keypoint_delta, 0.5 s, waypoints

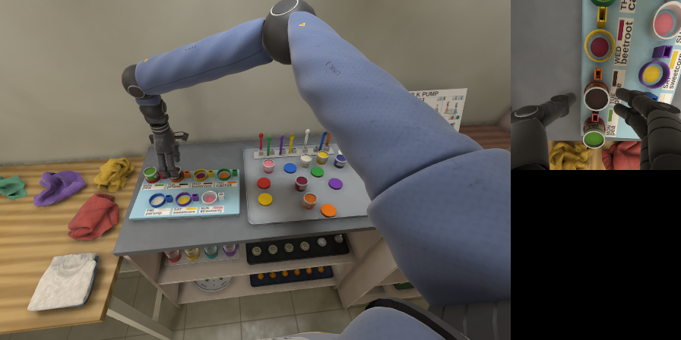R -325 633 628, -1 100 0, 5 0 -100, 66, tips 0 -45 177, 15 43 178, -15 44 178. Base. Head -15 46. Camera 720, 0 72 69, 100 0 0

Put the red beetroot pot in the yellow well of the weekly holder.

R683475485526500501476500497t500498500i500502500m500502500 B500500500
